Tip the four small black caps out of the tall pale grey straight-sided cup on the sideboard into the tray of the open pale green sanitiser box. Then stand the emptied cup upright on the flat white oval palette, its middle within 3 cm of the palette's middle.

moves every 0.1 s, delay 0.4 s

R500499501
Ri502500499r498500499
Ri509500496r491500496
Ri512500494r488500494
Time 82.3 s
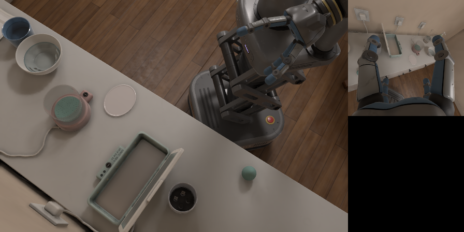C570 R547636332420551469481527594126t500427623i573500623m500572623r427500623e582584413

Ri520500488r480500488
hold
Ri513500491r487500491
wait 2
R500500501499500500500t500501500m500499500
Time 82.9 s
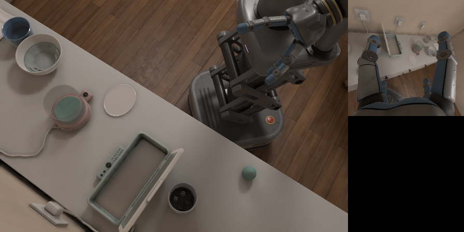C570 R547636332420551469481527594126t500427623i587500616m500572623r413500616e582584413

R499503498497503498500t500511500m500489500
R499506494494506497500t500508502i501500499m500489503r499500499
R498510491490509496500t500502500i502500498m500497500r498500498
R498513489488510494500t500501499m500498499
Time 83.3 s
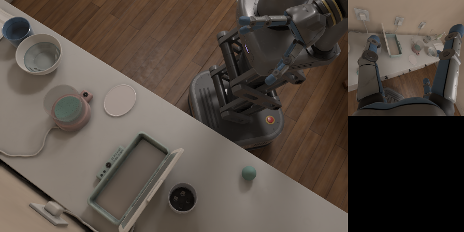C570 R547636332420550469481527594126t500428623i595500610m500572623r405500610e582584413

R497514488487511494500m500500498
R497514488487511494500t500503499m500499499
R497514488487511494500t500504501m500495501
R497514488487512494500t500516502i499500500m500477502r501500500
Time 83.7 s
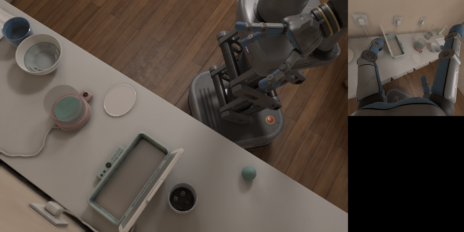C570 R546640328419552472494540591117t500434624i594500610m500564624r406500610e583583405

R498514488487512494500t500504501i502500498m500494501r498500498
R498514487487511494500t500511500i499500500m500484500r501500500
R498514488486511494500t500492498i503500497m500512498r497500497
R498515488486511494500
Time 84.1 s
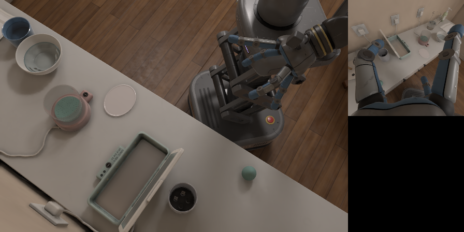C570 R544647322419554476514557581104t500440624i594500611m500558625r406500611e585584395

R498515488487511494500i506500494r494500494
R498515488487511494500
R498514488486512494500
R498514488486512494500i503500497r497500497
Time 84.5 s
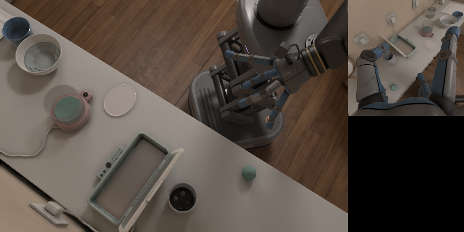C570 R544653316420557479533569564101t500441624i591500613m500556625r409500613e585586386

R498515488487511494500i503500497r497500497
R497515488487511494500
R497514488487511494500
R497514488487511494500
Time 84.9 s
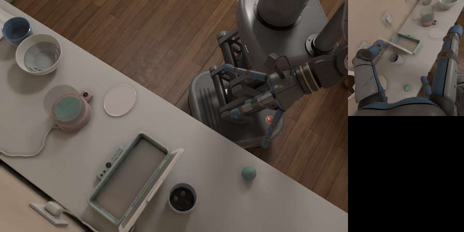C570 R543661310422560482551577539110t500438623i593500611m500562623r407500611e585588377

R497514489487512494500
R497515489486512494500
R497515488486511495500
R497514488487511495500
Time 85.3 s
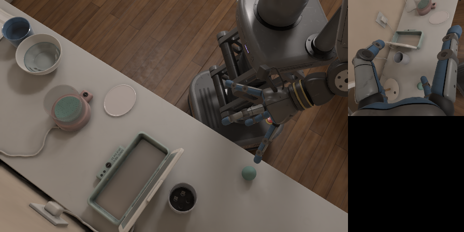C570 R542667304425563483561577518110t500438623i593500612m500562623r407500612e584592370

R498514488487511494500
R498515488486512494500
R498515488486512494500
R499515488487511494500
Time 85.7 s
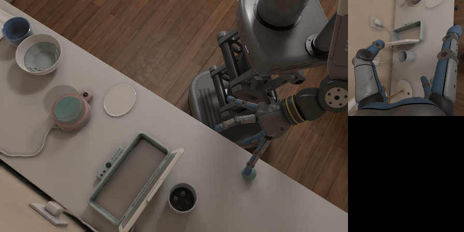C570 R540675298427567483569572488110t500438623i593500612m500562623r407500612e583596363

R499514488487511494500
R498514488487511495500
R497515489487512495500
R497515489486512494500
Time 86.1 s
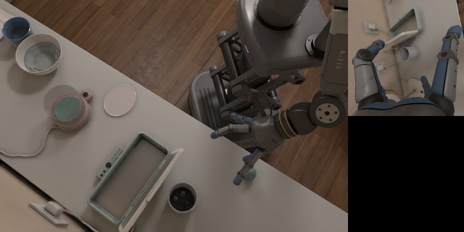C570 R540681293430569483570562465110t500438623i593500612m500562623r407500612e582601357

R497515489486511494500
R495514489487511494500
R492514489487511494500
R490514489486512494500
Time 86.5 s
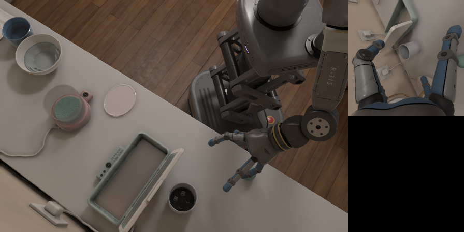C570 R539688287433571481566547441110t500438623i593500612m500562623r407500612e580606352

R488513490486511494500
R486512490487511494500
R484512491487510494500
R483511492488509495500
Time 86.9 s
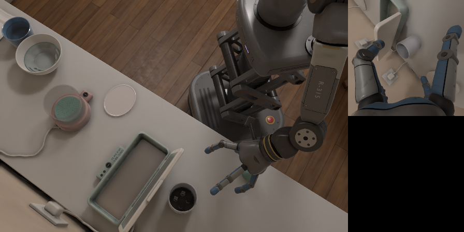C570 R535695282435573478557528423110t500438623i593500612m500562623r407500612e578611348

R485508493490508496500
R489505495492506497500
R494502498
hold
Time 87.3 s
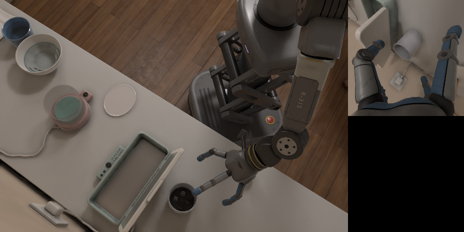C570 R529701277438574474546507411110t500438623i593500612m500562623r407500612e573616345

R501498501500500500500
R501498501
hold
hold
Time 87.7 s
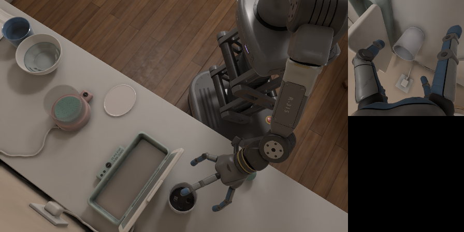C570 R525702275439574473541500409110t500438623i593500612m500562623r407500612e571619344

hold
R501498502
hold
R501498502
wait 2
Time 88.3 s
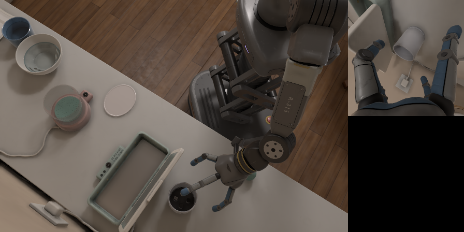C570 R525702276439574473541500409110t500438623i593500612m500562623r407500612e571618344

R494506498
R487515494
R482521491
R481523491
R482521493
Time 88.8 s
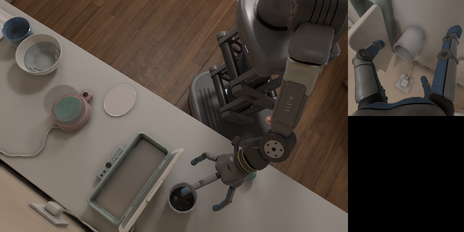C570 R525703275439574473541500409110t500438623i593500612m500562623r407500612e571619344

R485518494
R488513496
R492509498
R496504499
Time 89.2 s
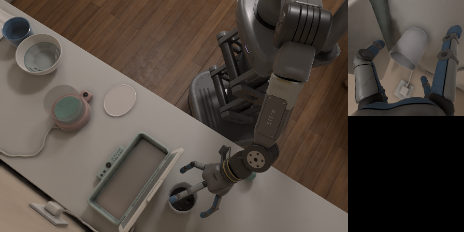C570 R517713271439574473541500409110t500438623i593500612m500562623r407500612e566630340

hold
hold
R501498502t500507500m500495500
Rt500513500m500489500
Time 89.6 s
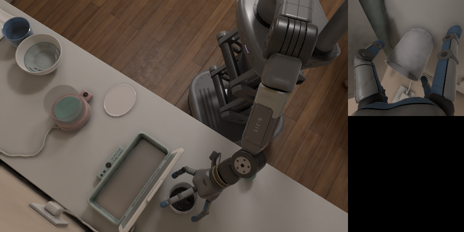C570 R513718269439574473541500409110t500438623i593500612m500562623r407500612e564637339

Rm500489500
Rm500489500
Rt500504500m500489500
Rt500503500m500488500
Rt500505500m500489500
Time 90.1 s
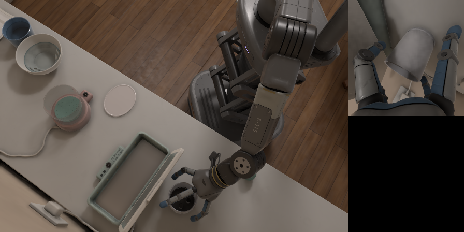C570 R513718269439574473541500409096t500446623i593500612m500556623r407500612e564637339

Rt500507500m500495500
Rt500497500m500499499
Rt500503500i502500498m500489498r498500498
Rt500510499i499500500m500478495r501500500
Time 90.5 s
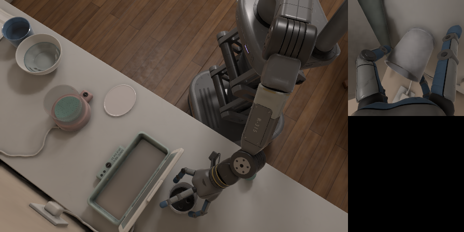C570 R513718269439574473541500409078t500452623i593500612m500543623r407500612e564637339

Rt500518498i497500502m500474493r503500502
R501498501t500518497i496500503r504500503
R501494501t500522496i497500502m500474492r503500502
R502489502t500521496i498500501r502500501
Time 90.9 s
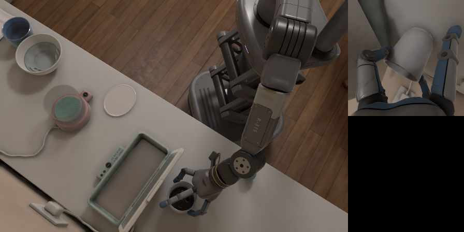C570 R513718269439574473541500409074t500452623i592500612m500540623r408500612e564637339

R505483503
R508479504i501500499m500473492r499500499
R510480505
R510483505
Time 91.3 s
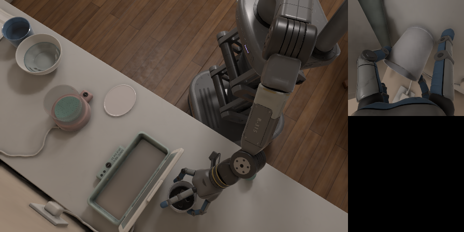C570 R513717269439574473541500409071t500454623i585500618m500539623r415500618e564635339

R506489504
hold
hold
R501499501
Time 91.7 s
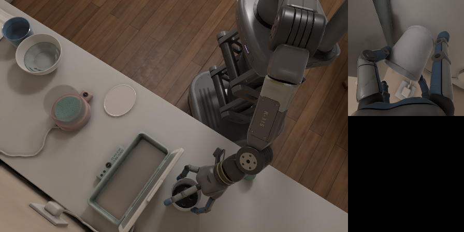C570 R516709271439574473541500409071t500454623i581500620m500539623r419500620e566628341

R502498503
R510498514503499503500
R518497527507498507500
R525497537509497510500
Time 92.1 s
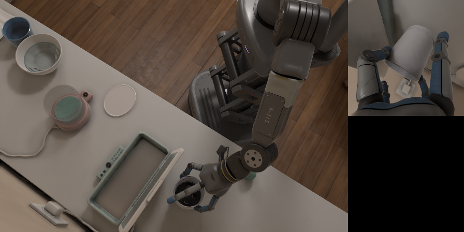C570 R517708271439574473541500409071t500454623i581500620m500539623r419500620e567627341

R529496542510496512500
R527495545510494514500
R521494545509494515500
R511492544509494515500
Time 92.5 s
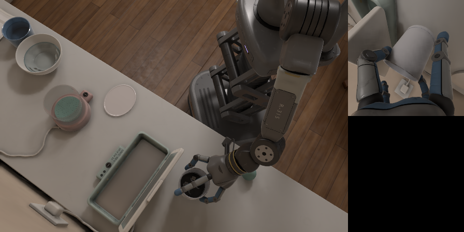C570 R523707281433571477543511410071t500454623i581500620m500539623r419500620e571620343

R500490541508494516500
R488489535508494516500
R480489530508494516500
R472489524508494516500
